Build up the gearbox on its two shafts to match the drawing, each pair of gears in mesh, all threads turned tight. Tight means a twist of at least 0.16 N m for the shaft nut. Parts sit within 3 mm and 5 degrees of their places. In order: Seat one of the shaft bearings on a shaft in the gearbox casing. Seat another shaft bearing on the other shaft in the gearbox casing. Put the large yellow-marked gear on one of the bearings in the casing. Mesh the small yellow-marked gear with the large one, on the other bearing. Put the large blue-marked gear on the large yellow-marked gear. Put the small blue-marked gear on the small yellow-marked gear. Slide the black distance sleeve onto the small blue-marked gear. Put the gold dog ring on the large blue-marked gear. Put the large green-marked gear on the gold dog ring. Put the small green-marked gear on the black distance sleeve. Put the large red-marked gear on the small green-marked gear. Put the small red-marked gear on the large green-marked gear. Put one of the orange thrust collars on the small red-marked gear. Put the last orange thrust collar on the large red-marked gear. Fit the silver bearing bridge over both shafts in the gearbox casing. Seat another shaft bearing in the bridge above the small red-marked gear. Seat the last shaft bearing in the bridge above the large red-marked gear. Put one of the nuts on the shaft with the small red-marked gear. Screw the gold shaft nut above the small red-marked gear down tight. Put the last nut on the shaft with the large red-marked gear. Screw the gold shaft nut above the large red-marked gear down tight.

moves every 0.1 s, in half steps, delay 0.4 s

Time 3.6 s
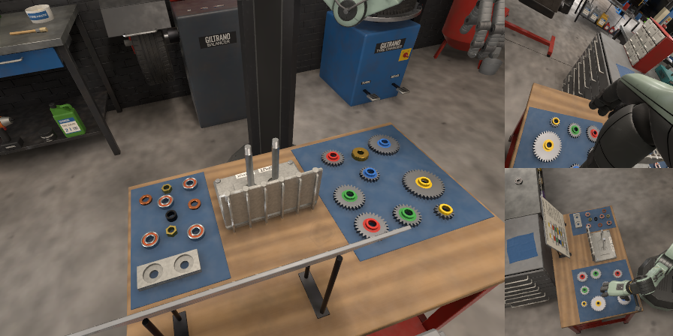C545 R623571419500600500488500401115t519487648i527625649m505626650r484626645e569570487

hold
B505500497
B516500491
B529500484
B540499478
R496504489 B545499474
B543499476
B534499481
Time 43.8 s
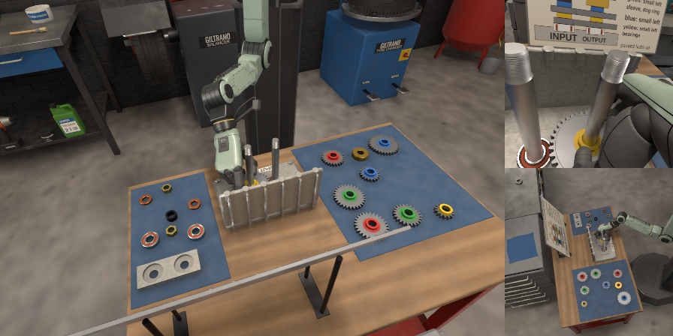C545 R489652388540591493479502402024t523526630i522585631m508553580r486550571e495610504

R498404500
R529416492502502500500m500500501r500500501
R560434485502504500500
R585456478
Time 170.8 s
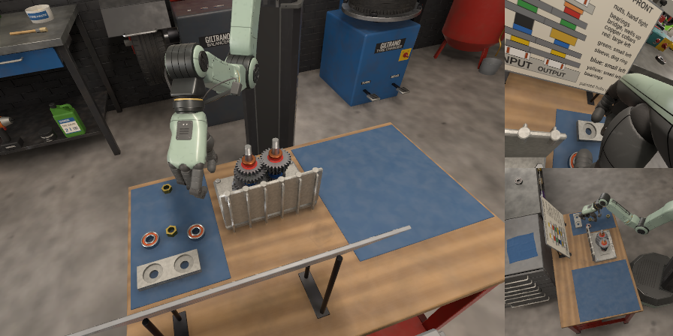C545 R462623356507600502490503401028t522523628i522589631m508552590r487549579e480603459

R448526447497478505500
R456524454497482505500
R463522461497484505500
R466520462496486503500
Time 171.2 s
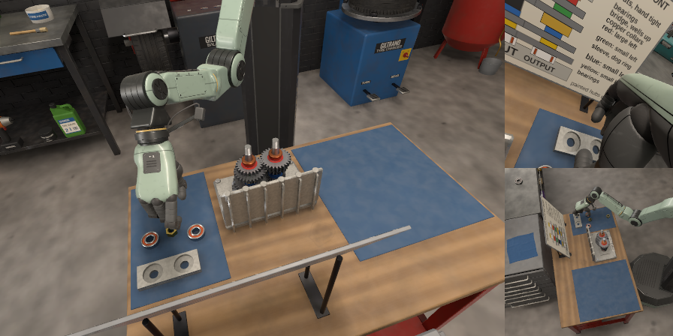C545 R448629342504600503510502401028t522523628i522589631m508552590r487549579e470593447

R468518464498486502500
R471518469498488502500
R476514474496490503500
R489510484
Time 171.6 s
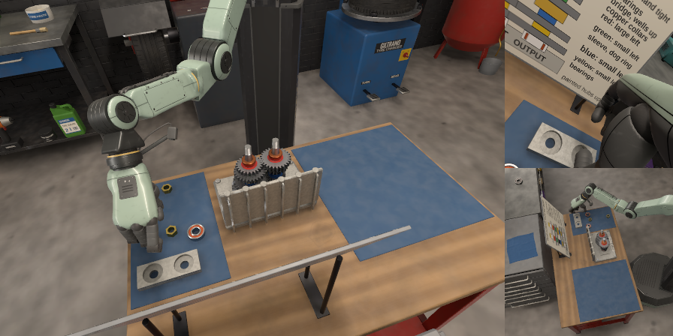C545 R438634333501600502524502403028t522523628i522589631m508552590r487549579e463582437

R499504494
hold
hold
hold
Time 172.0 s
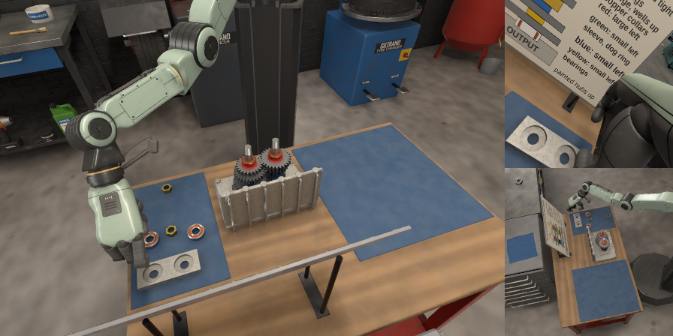C545 R433637327500600501531501405028t522523628i522589631m508552590r487549579e458571431

R500502500
R500510500e500510500
R500526502e500526500
R500542500e500534498
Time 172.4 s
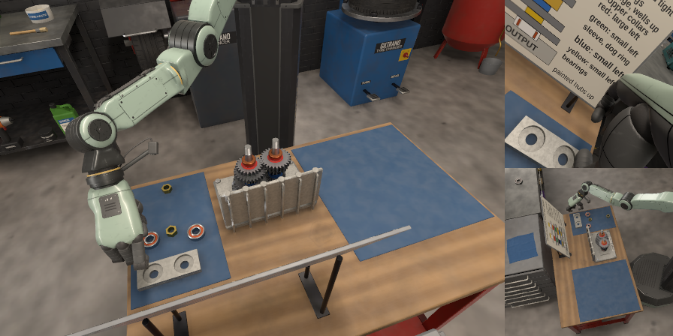C545 R433637327500600501531501405028t522523628i522589631m508552590r487549579e457570430

R500548498e500536498
R500544500e500538498
R500538502e502538500
R500530500e502538500
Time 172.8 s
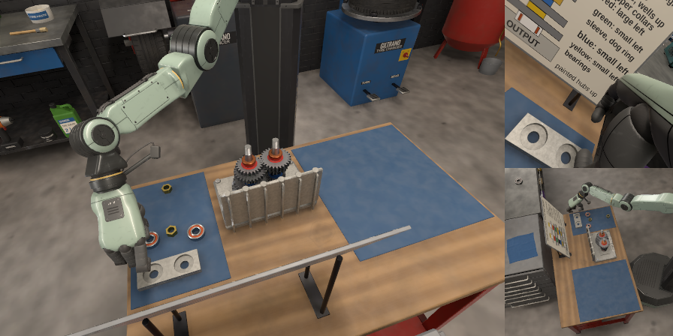C545 R433643327500600501531501405028t522523628i522589631m508552590r487549579e457575430

R500518500e502536500
hold
hold
hold
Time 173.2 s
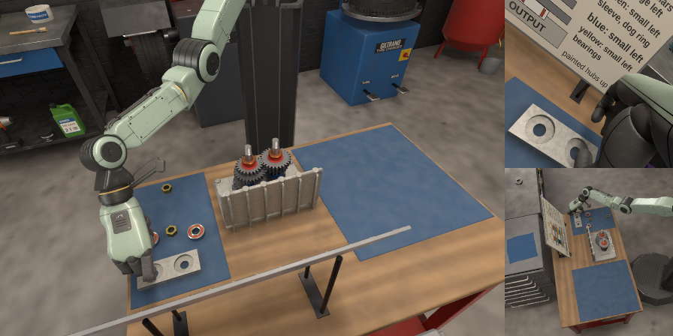C545 R433651327500600501531501405028t522523628i522589631m508552590r487549579e457583430

hold
hold
Rt500499503i500502504m500500502
Rt500493512i501511513m499502518
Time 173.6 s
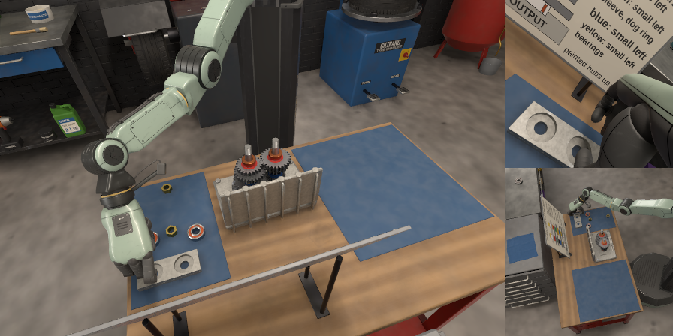C545 R433652327500600501531501405028t522523628i522589631m508552590r487549579e457585430

Rt502479519i502525518m498517542
Rt501469515i504527513m499553553
Rt499474506i506518505m501567538
Rt496486500i507506501m502546514
Rt496495499i505505499m502525501
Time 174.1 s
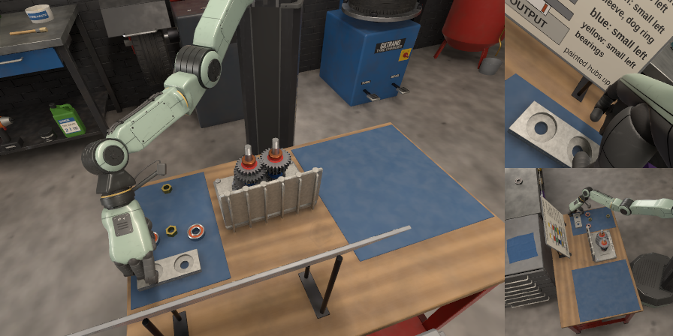C545 R433652327500600501531501405046t523514642i522603645m507555612r487549579e457585430

Rt498498500
hold
Rt500499500
Rt500501500i500496501m500498500
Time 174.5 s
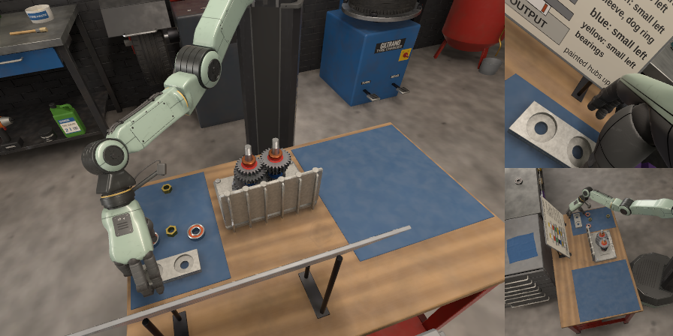C545 R433652327500600501531501405113t520488648i530622650m508620650r487549579e457585430

R504502501t500505501i500492501m500494500
R507504503502500500500t500509501i500490500m500491500
R509504502t500511501i500490500m500490500
R508502500t500509500i500491500m500490500
R507504503t500507500i500490500m500490500
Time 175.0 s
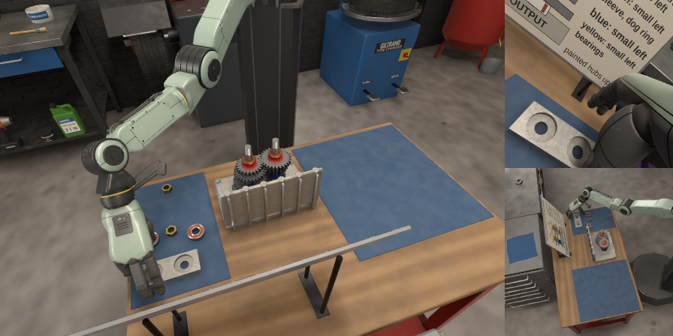C545 R433652327500600501531501405115t519487647i531623650m508624650r487549579e458586431

R507504503t500504498i500490500m500490500
R507504503t500503498i500496500m500490500
R507506503t500506500i500496500m500495500
R507508503i500497500m500496500
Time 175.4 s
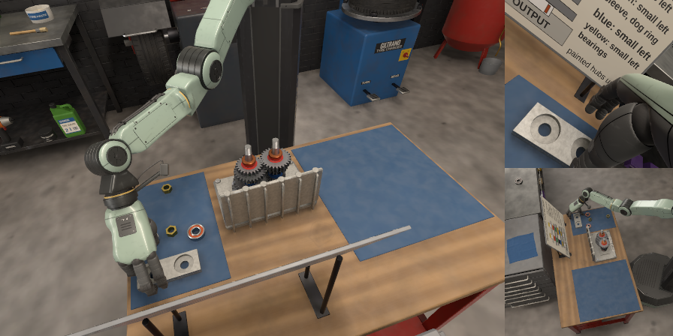C545 R435653328500600502531502405090t520501651i531609650m508611650r487549579e459587431

R507506503t500506500
R506506501
R504506501t500504500
R502510502t500504500i500497500m500498500
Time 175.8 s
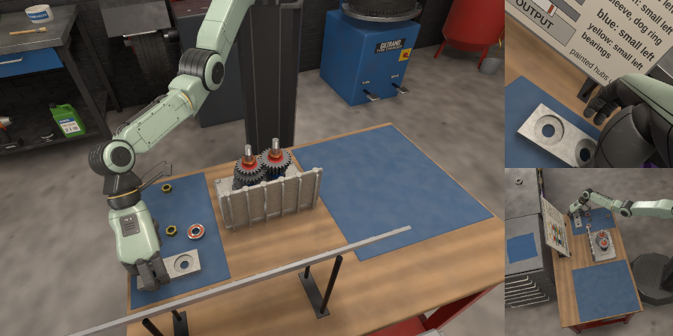C545 R436654328500600502531502405075t520506649i531601650m508601650r487549579e460588432

R502512500t500501500i500499500m500500501
R502518500t500501500m500501500
R500524500i500501500m500501500
R500526500i500501500
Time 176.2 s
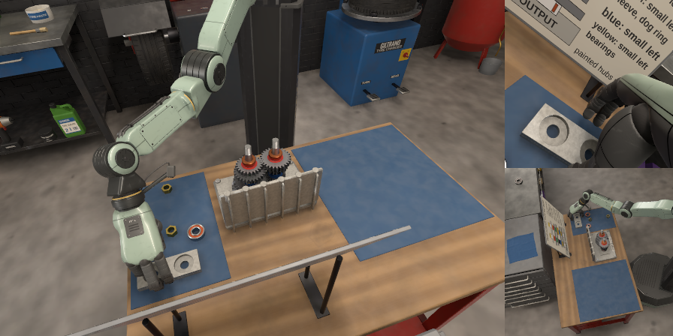C545 R437656328500600502531502405069t520511649i531599650m508599650r487549579e460589432

R500522500
R500514500
hold
hold
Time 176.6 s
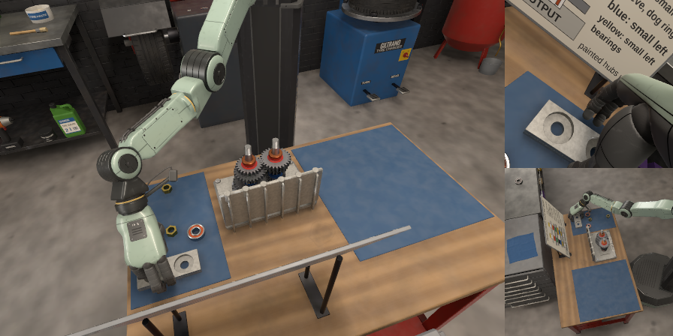C545 R437660328500600502531502405067t520513649i531598650m508599650r487549579e460588431

Rt500501500i500499500m500499500
Rt500505500i500495500m500495500
hold
Rt500505500i500495500m500495500
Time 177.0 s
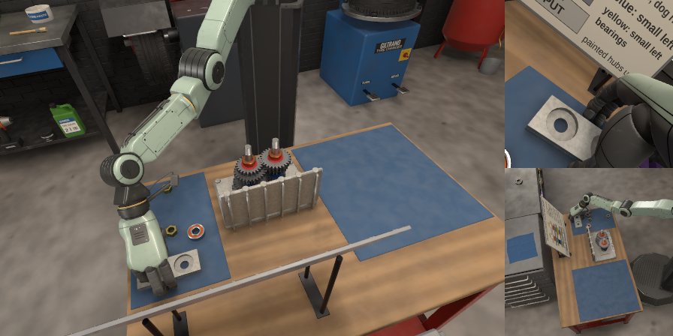C545 R438663328500600501531501405067t520513649i531599650m508599650r487549579e460587431

Rt500504500i500495500m500495500
Rt499504500i500495500m500495500
Rt500503500i500498500m500498500
Rt501515498i499493499m500493498r500500498
Rt502526495i499488498m500488497r500500496
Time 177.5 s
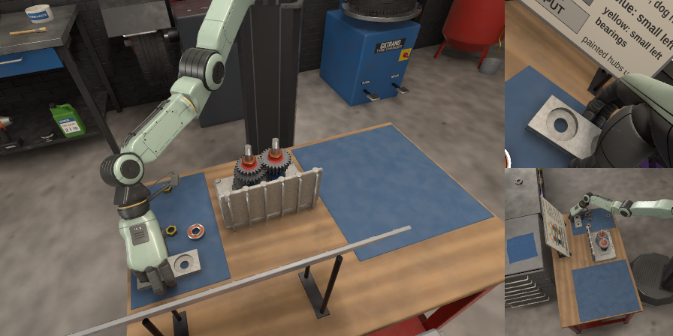C545 R438663328500600501531501405057t520518649i531594650m508594650r487549579e460587431

Rt502530493i499485497m500486496
Rt502531493i499483497m499484496r500500496
Rt502531493r500500497
Rr500500497
R498496500r500500497
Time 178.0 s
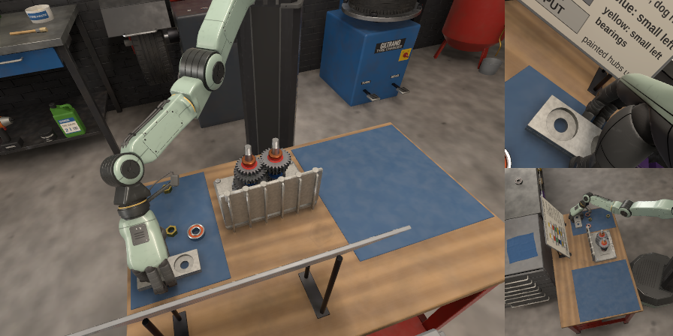C545 R437663328500600501531501405052t520521649i531592650m508592650r487549576e460587431

R498492500
R500488500r500501497
R500486500
R500490500
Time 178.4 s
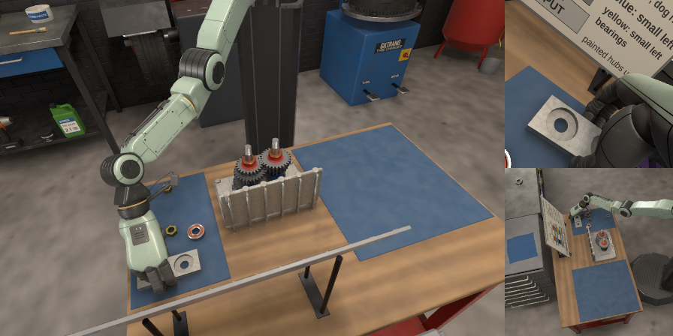C545 R438663328500600501531501405052t520521649i531592650m508592650r487549573e460587431

R500492498r499501498
hold
hold
hold
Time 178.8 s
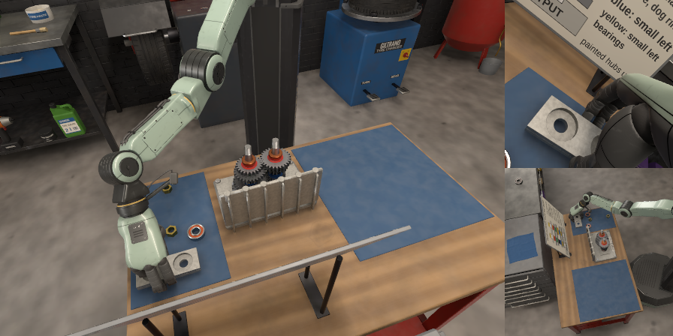C545 R437661329500600502531502405052t520520649i531591650m508591650r487550569e460588431

R500490502e502496502
R500476502e502482502
R500460500e500468502
R500448500e502466502
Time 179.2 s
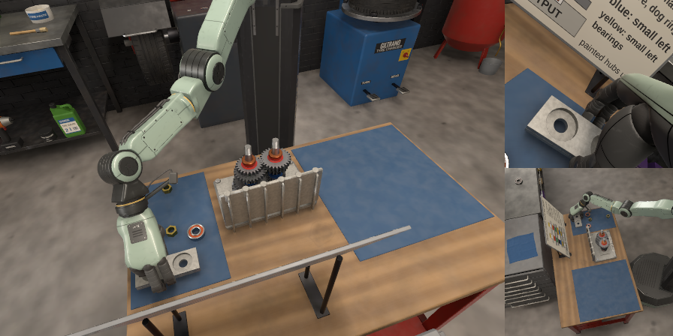C545 R437661328500600502531502405052t520520649i531591650m508591650r486551568e460588431

R500454502e502466502
R500458500e500462502
R500462500e500462500
R500462500e500462500
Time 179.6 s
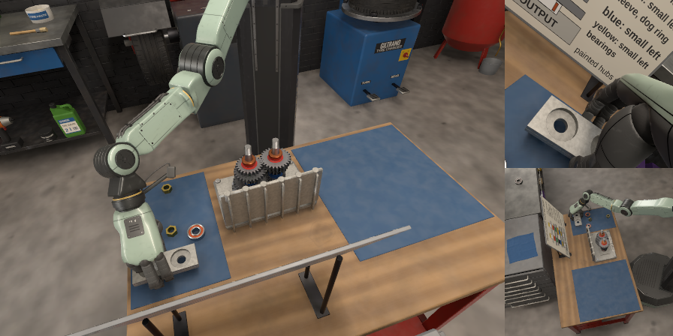C545 R437653328500600501531502405052t520520649i531591650m508591650r486551568e460583432

R500462500e500462500
R500462500e500464500
R500468500e500464500
R500482500e500464498
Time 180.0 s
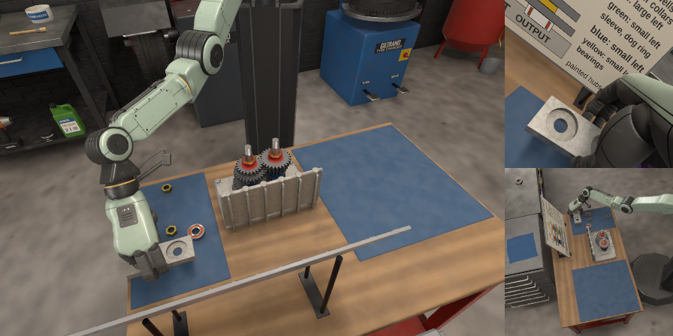C545 R437645328500600502531502405052t520520649i531591650m508591650r486551568e460577432

Re500478498
hold
hold
hold
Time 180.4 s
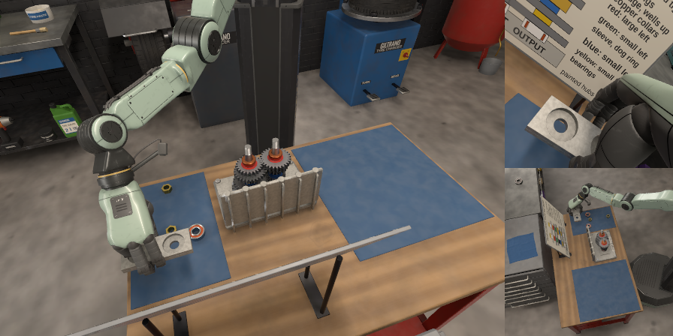C545 R437638328500600501531501405052t520520649i531591650m508591650r486551568e460566431

R503494504
R513486512
R521478522
R526472529
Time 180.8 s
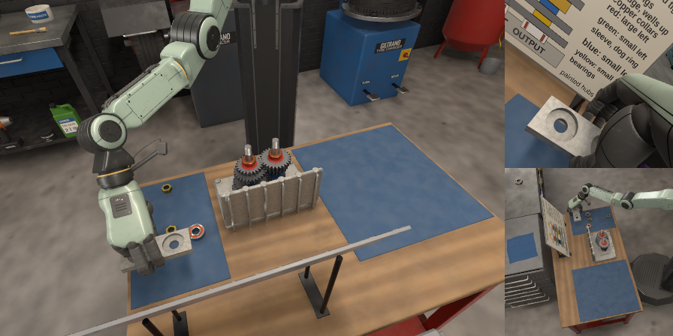C545 R437638328500600502531502405052t520520649i531591650m508591650r486551568e460566431

R529470533500500500500
R529472533
R529474533
R529474531
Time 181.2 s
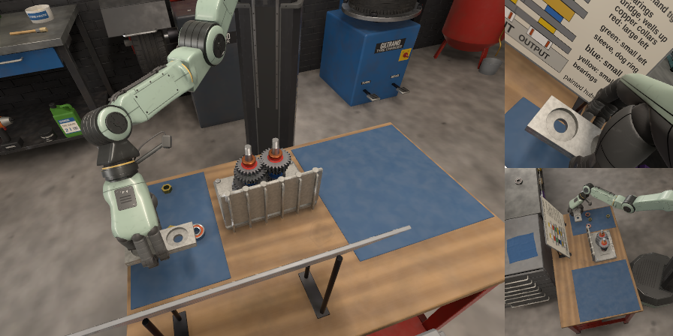C545 R440635332500600501531501405052t520520649i531591650m508591650r486551568e462572435

R529474531
R531474532
R531474532
R531474530
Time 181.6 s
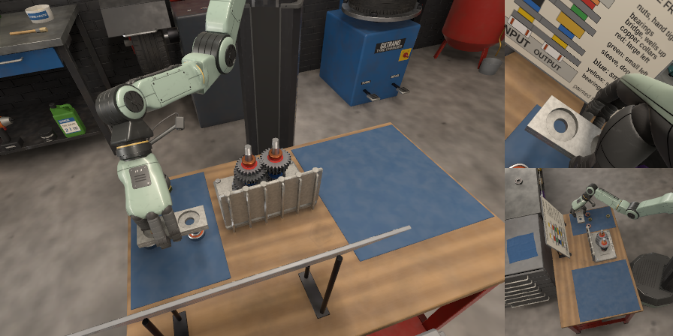C545 R447629339499600501531501405052t520520649i531591650m508591650r486551568e467582443

R531476530
R531478532
R531478532t504532493i498483497r500501500
R533480532
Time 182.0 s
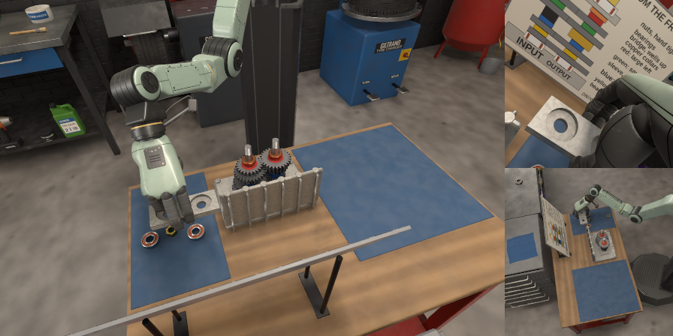C545 R455623347499600501531501405052t520520649i531591650m508591650r486551568e472589450

R534480534
R533480532
R533480532
R534482534
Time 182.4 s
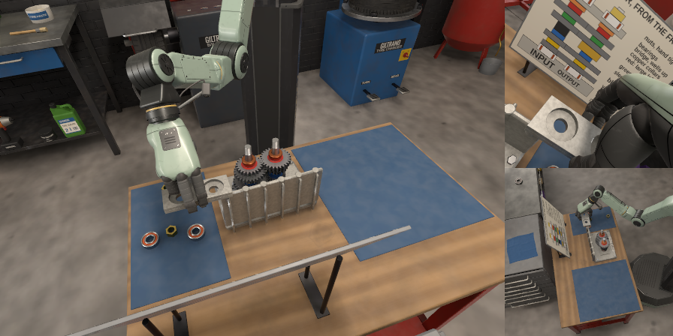C545 R462619354499600501531501405052t521520649i531591650m508591650r486551567e476594455

R534484534500502500500t501532492
R534484534
R534486534
R534488534
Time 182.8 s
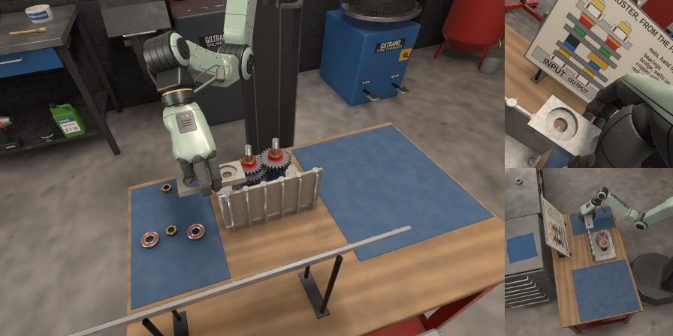C545 R469615361499600501531501405052t521520649i530591650m508591650r486551567e480597460

R534488534
R536488535
R536490535
R534492536
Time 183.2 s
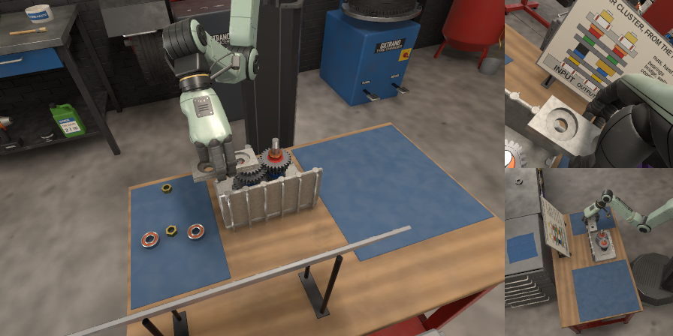C545 R476612368499600500530500404052t520520649i530591650m508591650r486551567e483600464

R534494534
R534496536
R534498536
R534500536
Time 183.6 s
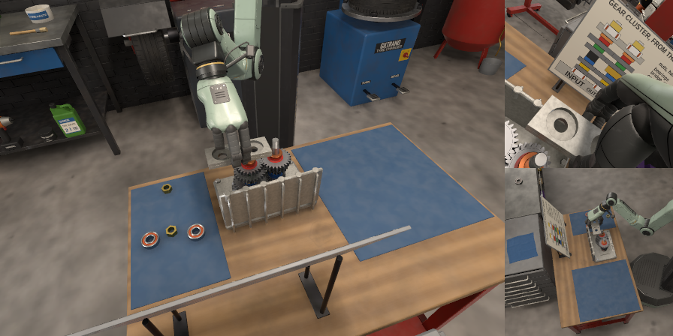C545 R484610376499600500530501404052t520520649i530591650m508591650r486551567e487603470

R534502536
R527506533
R522512528
R513508516
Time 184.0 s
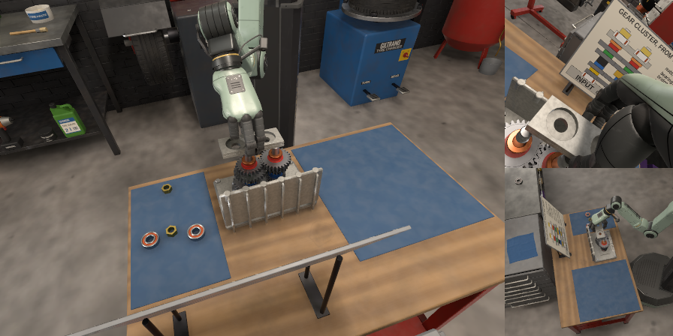C545 R492610385499600500530501404052t520520649i530591650m508591650r486551567e491606478

hold
R500498500502498500500
hold
hold
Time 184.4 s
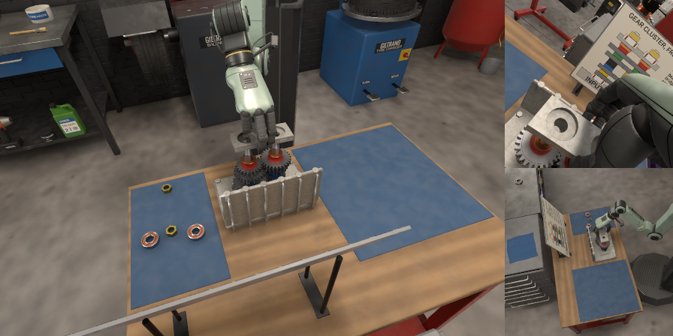C545 R497612391499600500530501404052t520520649i530591650m508591650r486551567e493607485

R498506498
R495516497500498500500
R496520499
R498518500
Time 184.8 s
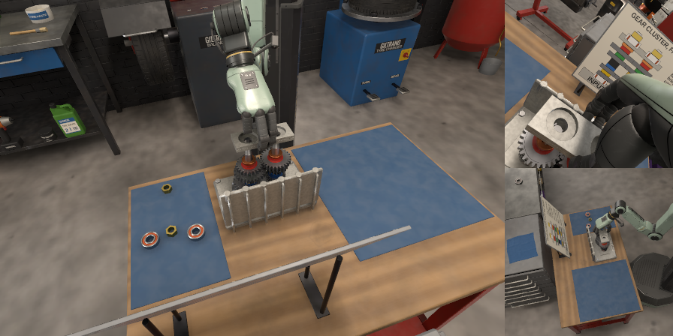C545 R497612391499600501531501405052t520520649i530591650m508591650r486551567e493607484

R500518500
R500518502
R500516502
R500516500t501531493m500485496
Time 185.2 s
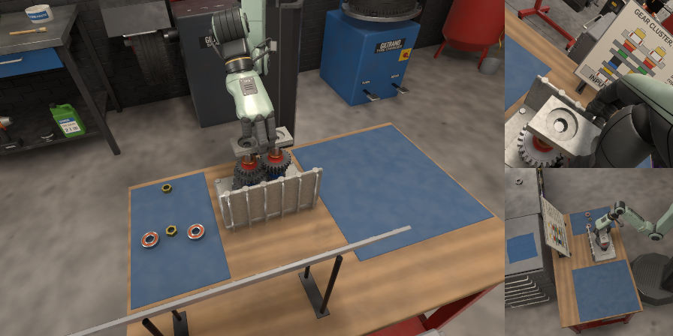C545 R496615390499600501531502405052t520520649i530591650m508591650r486551567e493608485

R500522500
R500526500
R500522500
R500514500
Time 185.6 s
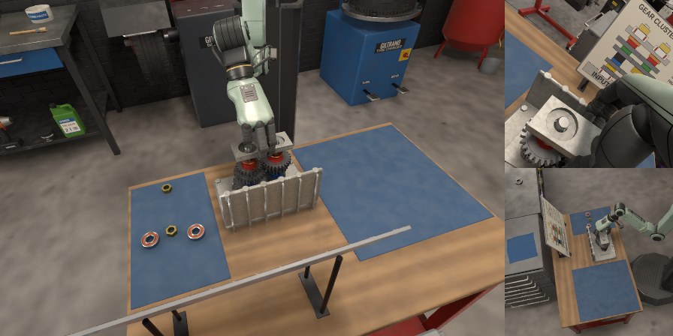C545 R496620390499600501531502405052t520520649i530591650m508591650r486551567e493608488

hold
hold
hold
R500500500t500516497i499492499m500492498
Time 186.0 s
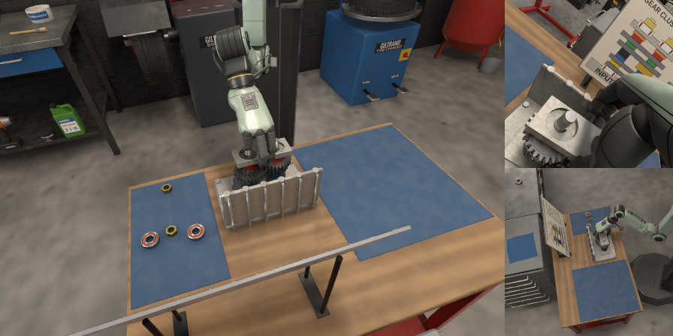C545 R496625390499600501531502405052t520520649i530591650m508591650r486551567e494609491

R500498500t499500500i500499500m500499500
Rt500499500i500501500m500501500
hold
Rt500501500i500501500m500501500
R500496500t500500499i500501500m500501500
R500492500t500496500i500505500m500505500r500500501
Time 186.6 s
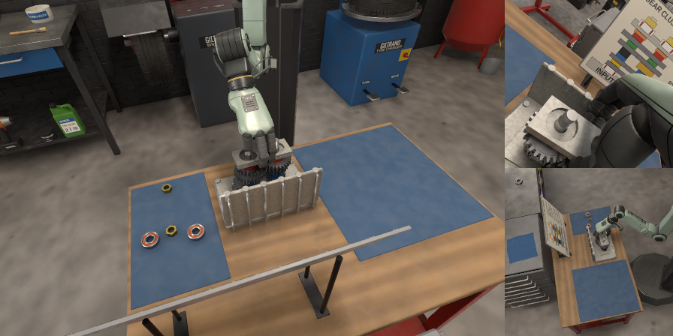C545 R496625390499600501531501405054t519519649i530592650m508592650r486551567e494609491

R498486500t500493500i500507500m500507500r500498505
R485478497502502498500t500495500i500505500m500505500r500499506
R467474490501504494500t500498500r500499506
R443474481502508489500t500501500r500499506
R419480476505514485500r500499505
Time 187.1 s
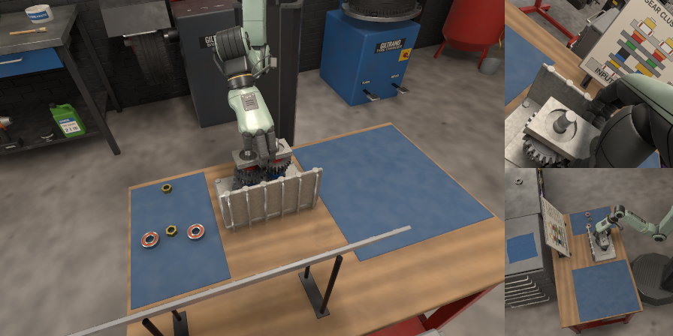C545 R496624390499600501531501405062t519515649i531596650m508596650r486551568e494609490

R409496466505516483500r500499504
R408516460505518483500
R415538456503520485500
R425554454501520487500
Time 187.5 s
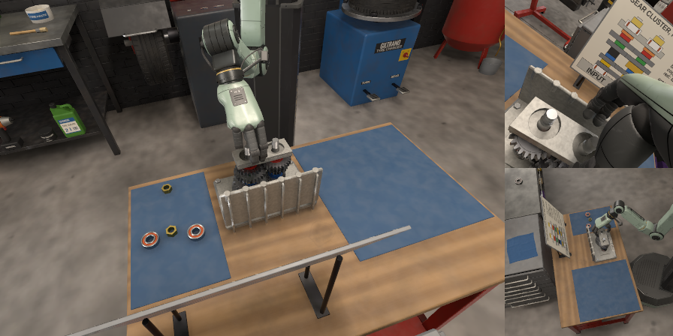C545 R487619387505600502527501404068t519512649i531599650m508599650r486549577e489607483

R435564452500520488500
R442570449500522490500
R448576447498522492500
R454578446498522492500
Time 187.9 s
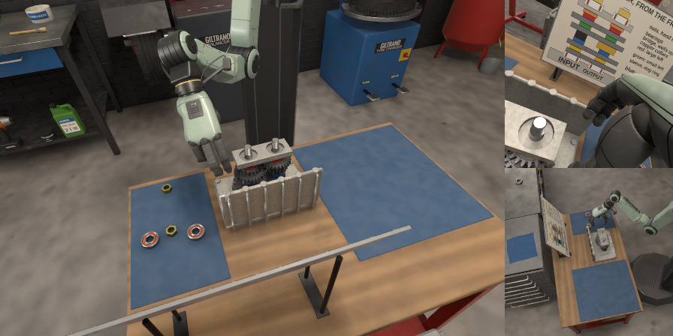C545 R468624378519598504513502401068t519513649i531599650m508599650r486548579e481604476

R458576445498522492500
R463570448497520495500
R472556461495516497500
R480540473496512499500
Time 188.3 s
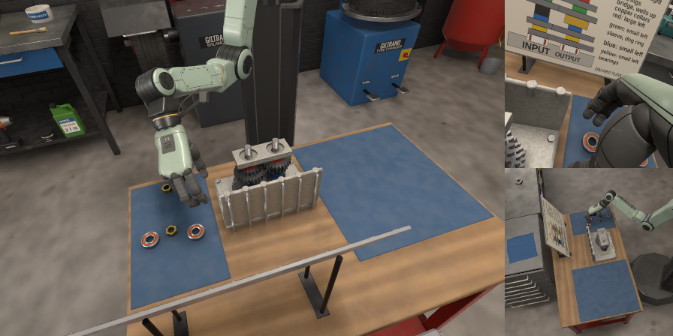C545 R456640367529596501498502400068t519513649i531599650m508600650r486548579e475601470

R491520486
R499506496498504502500
hold
hold
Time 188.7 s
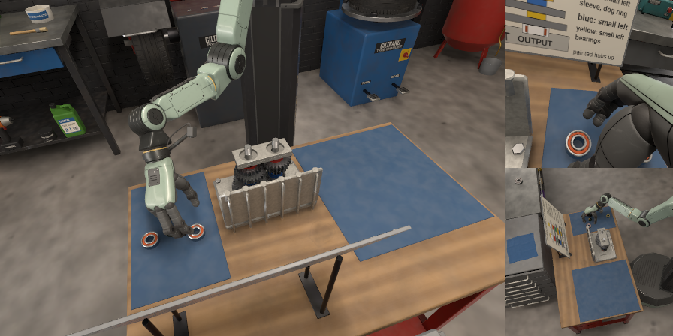C545 R448653357534594496485502401068t519513649i531599650m508600650r486548579e471597464

hold
hold
Rt500499500i500501500m500499499
Rt500494501i498508501m499486495
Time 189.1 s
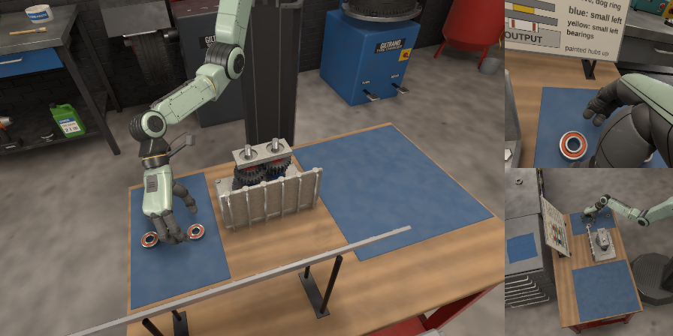C545 R447655356534594495482501402068t519513649i531599650m508600650r486548579e471597464

Rt500485501i494516501m498464476
Rt500479499i492518499m499459455
Rt500481498i492516497m501471453
hold
Rm501497489
